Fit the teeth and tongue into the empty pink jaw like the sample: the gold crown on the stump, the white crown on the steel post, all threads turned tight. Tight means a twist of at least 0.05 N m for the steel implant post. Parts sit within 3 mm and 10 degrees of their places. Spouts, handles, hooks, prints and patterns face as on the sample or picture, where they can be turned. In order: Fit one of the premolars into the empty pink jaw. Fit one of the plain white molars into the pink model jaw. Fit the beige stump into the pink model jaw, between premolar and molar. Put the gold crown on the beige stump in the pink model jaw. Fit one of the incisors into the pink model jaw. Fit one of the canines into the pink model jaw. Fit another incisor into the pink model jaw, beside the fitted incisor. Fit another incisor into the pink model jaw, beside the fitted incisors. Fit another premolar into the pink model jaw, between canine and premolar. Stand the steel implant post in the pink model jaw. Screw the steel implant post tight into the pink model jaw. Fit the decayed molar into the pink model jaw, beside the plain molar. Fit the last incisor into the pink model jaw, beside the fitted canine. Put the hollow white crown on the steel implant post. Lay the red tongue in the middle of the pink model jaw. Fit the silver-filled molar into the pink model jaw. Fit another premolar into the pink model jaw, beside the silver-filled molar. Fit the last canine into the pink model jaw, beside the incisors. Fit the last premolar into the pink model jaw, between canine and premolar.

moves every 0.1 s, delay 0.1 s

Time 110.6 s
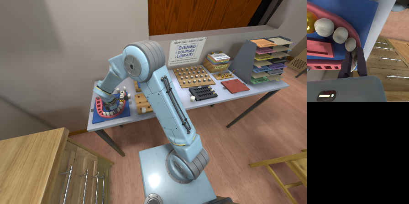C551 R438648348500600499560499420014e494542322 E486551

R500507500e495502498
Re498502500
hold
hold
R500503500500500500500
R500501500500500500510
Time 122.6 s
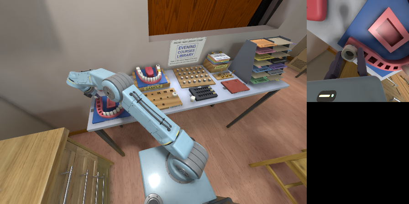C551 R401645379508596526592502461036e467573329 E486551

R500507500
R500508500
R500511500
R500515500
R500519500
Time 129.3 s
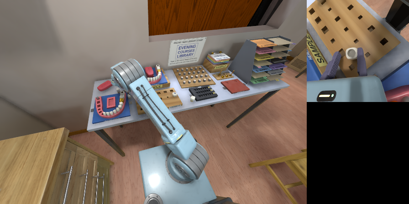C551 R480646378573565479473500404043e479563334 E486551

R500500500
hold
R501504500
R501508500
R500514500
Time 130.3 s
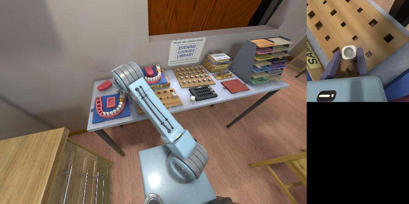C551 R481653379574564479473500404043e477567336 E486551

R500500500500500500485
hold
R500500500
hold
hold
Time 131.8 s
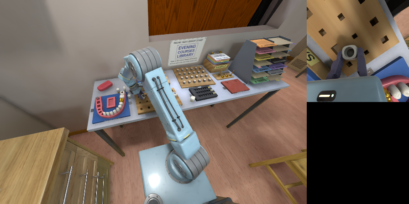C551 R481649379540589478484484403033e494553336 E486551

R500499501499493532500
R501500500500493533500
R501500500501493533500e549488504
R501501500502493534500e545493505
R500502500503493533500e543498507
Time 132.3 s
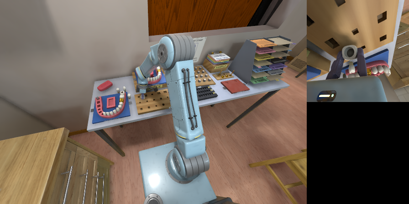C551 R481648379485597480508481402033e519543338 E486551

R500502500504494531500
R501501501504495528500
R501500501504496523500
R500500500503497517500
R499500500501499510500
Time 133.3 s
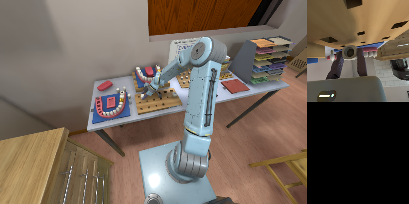C551 R481649379438577484524499403033e550549346 E486551

R500506499502500497500e491498499
R500507500
R501506500
R500504500
hold
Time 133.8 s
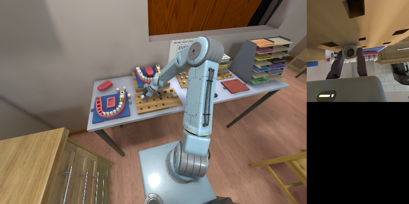C551 R481651379441579486524501403033e548548346 E486551

hold
R500502498500500499510
R500502497500500499507
hold
R501499499
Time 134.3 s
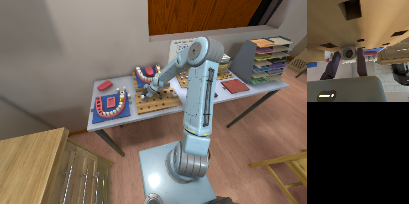C551 R481652378441580486524501403041e548548346 E486551

R501491500
R500483500500500499500
R500482500502500493500
R500485500503500485500
R500491499505500478500e460480476
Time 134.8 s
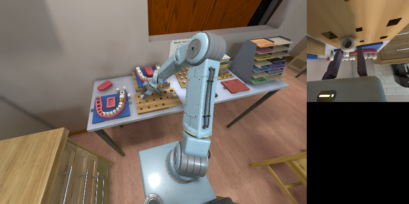C551 R482646378447584488524501403040e544544341 E486551

R501496500507500473503e459486479
R501499501507500471500e459492483
R501500501507500470500e462497488
R502500501507500471500
R501500501508500471500
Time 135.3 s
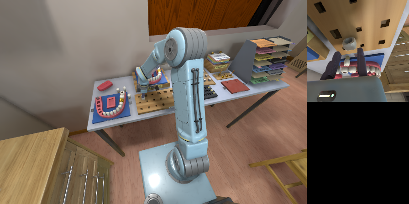C551 R482644378494600498525499403043e524537331 E486551

R500500501508500470500
R501500501508500470500
R501500501508500470500
R500500500507500470500
R500500500507500472500
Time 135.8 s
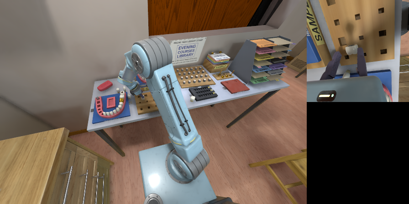C551 R483644379545588511524500403043e500542326 E486551

R501501500506500474500
R500502499505500480500
R500502500503500486500
R501502500502500492500
hold
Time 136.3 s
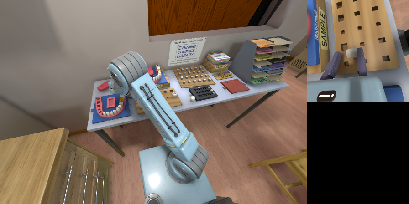C551 R483644378574565518524499403043e482552324 E486551

hold
hold
R500502500500499500500
R501505500
R500509500499499500500
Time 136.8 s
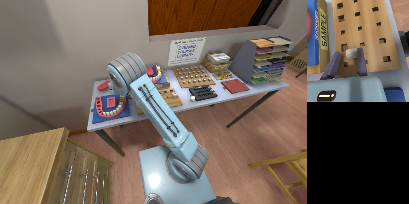C551 R483645378575564519525500403043e481553324 E486551

R500512501
R500512501
R500511500
R500509500
R499505502
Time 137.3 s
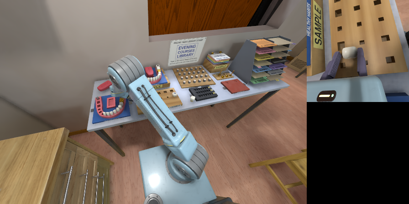C551 R483651379575564519525499403043e479556326 E486551

hold
hold
R500500500500500500485
hold
hold
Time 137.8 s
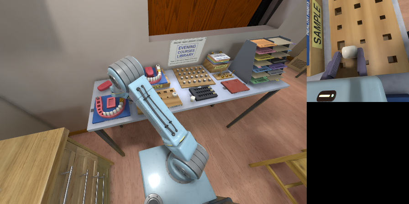C551 R483652379575564519525499403039e479557327 E486551

hold
hold
R500500500500500500494
hold
hold
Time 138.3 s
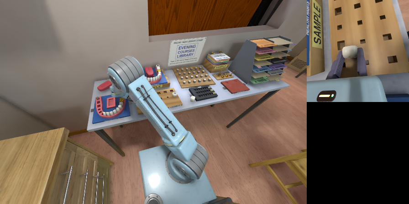C551 R483652379575564519525499403033e479557327 E486551

R494493499499500503500
R486486499498500507500
R473481499495500514500
R460479499492499520500
R454479499491499524500
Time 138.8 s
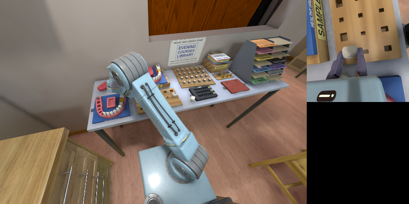C551 R474645379564575515526497403033e482553326 E486551

R450480498491499525500
R449482498491499526500
R447484498490498527500
R446491499490498528500
R444499499490499529500
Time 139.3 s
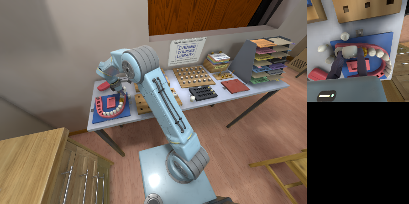C551 R447636378522598501531494405033e491549329 E486551

R443505498490499529500
R444508498491499529500
R445510498491499529500
R445510498492498529500
R449511499492499527500
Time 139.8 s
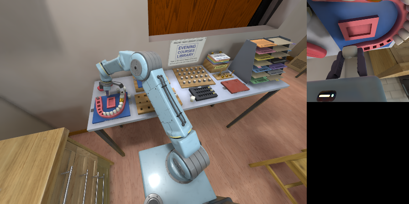C551 R417639377471594484536496407033e494557341 E486551

R454511499493499524500
R465510500495500519500
R476508499496500513500
R488505499498500507500
R496503500
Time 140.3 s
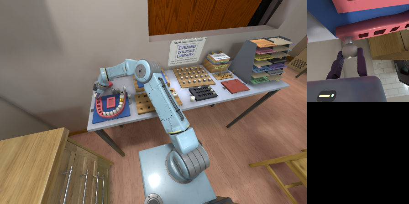C551 R398643376441577475538499408033e495572353 E486551

hold
hold
hold
hold
R500503500498498500500
R501505501497497500500
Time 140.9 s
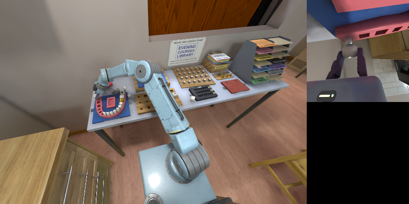C551 R397644377440576475538500408033e495573353 E486551

R501508501498498500500
R500508500
R499508500
R500509500
R500510499
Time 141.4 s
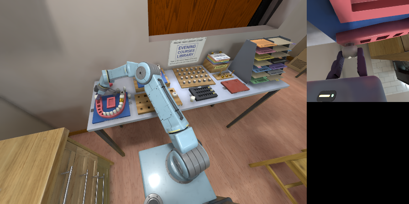C551 R398647377441576472540498409033e495576355 E486551

R500510499
R500508500
hold
hold
R500504500
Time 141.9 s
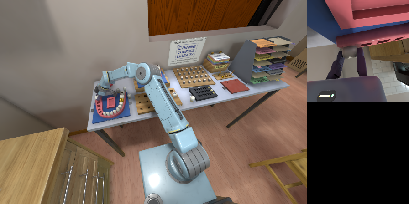C551 R397649377440575473540499409033e494578356 E486551

R500502499500500500510
R501501498500500500507
hold
R501499499
R500499499
R500492500
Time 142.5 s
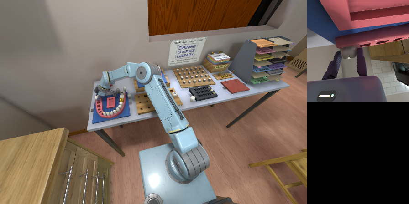C551 R398649376440575472540499409040e495577356 E486551

R500484503502500499500
R501480512508498497500
R501482523514495494532
R502490534519492490500
R503498541523491488500
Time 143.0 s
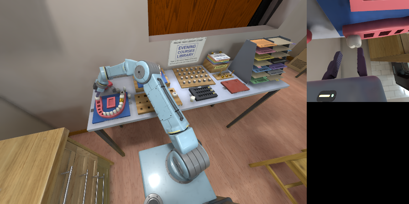C551 R398642381445581479544506410042e493573352 E486551

R503506543524490487500
R503510543523490486500
R503514541521490486500
R502514537519491487500
R502513527514493490500
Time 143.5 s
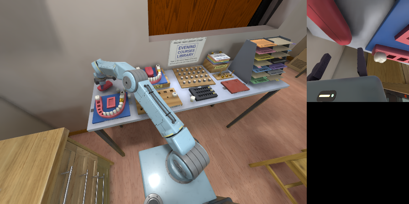C551 R400645403468594508564527428072e479583348 E486551

R501512518509495493500
R501508509
R500503503
R501499501501500500500
hold
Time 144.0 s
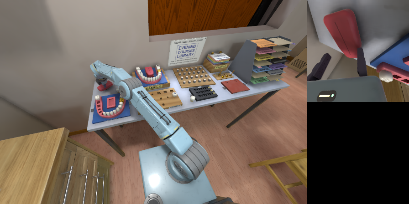C551 R401649412477595519572530437072e473592348 E486551

hold
R501504500
R501508499500499501500
R501513499
R501515500
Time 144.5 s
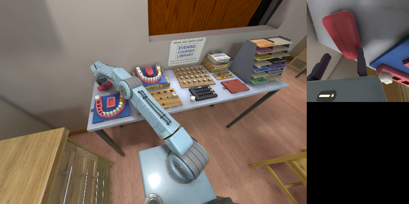C551 R401651412477595520572531438072e474591348 E486551

R499517500
R499516501
R498512501
R498506501
R498501501
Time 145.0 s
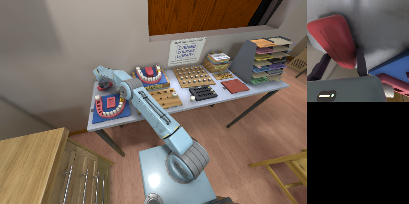C551 R401659412476595520572531438072e474595349 E486551

hold
hold
R500501500500500500489
hold
hold
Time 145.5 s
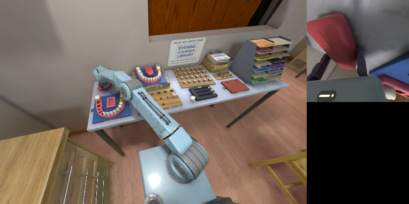C551 R400659412476595520572531438070e473596349 E486551

hold
hold
R500500499500500500491
hold
R500500500
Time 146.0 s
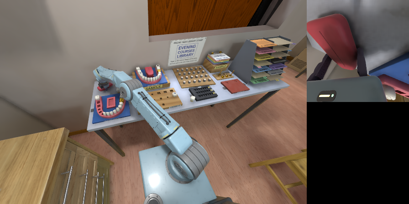C551 R400659412476595520572531438067e473596349 E486551

hold
hold
hold
R505492500499502499500
R512483499499506499500
R522477498500511500500
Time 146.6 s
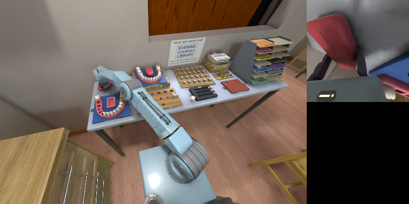C551 R401658412477595519572530437067e474595349 E486551

R532476496500516500500
R536477496499518499500
R537479497499518499500
R536483498500519499500
R535488498501519500500
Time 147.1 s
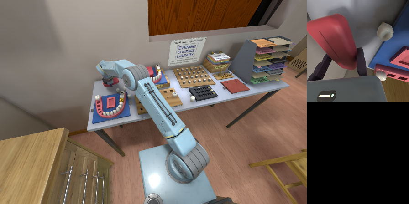C551 R417646411484596524551529419067e483572345 E486551

R534497498501518500500
R532507499501516500500
R522518500500511500500
R512526499500506500500
R504526500
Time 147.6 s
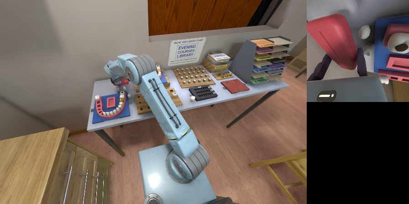C551 R434647410491595529525530408067e489562341 E486551

R501521500
R500511500
hold
hold
R500500500
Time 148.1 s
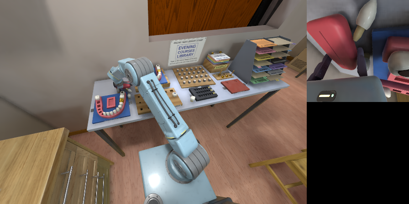C551 R435656410492595529523530408067e487565343 E486551

hold
hold
hold
R500501499501500500500
R500503499
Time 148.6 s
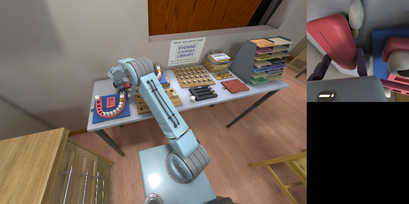C551 R435656410492595529523530408067e487565343 E486551

R500505499
R500507500
R500506500
R500503500
hold
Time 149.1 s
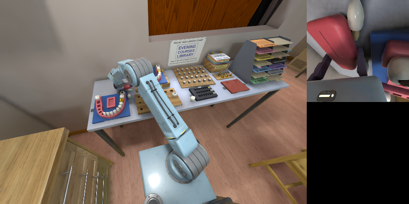C551 R435659410492595530523531408067e486566343 E486551

hold
R500501499500500500510
R501501498
hold
R500498499
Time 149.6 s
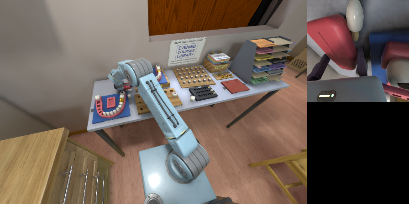C551 R435659409492595530523531408072e486566343 E486551

R500492500
R500483500
R500474500500500499500
R500470500499500498500
R500475499493500496500
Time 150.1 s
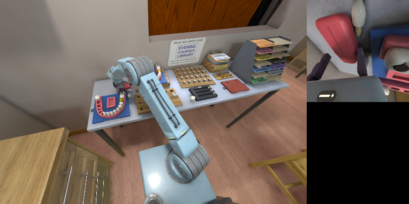C551 R435652409493595530523531408072e488563341 E486551

R501486499487501493500
R501497500483501491500
R500504499483501491500
R500509499488501493500
R500510498494501496500
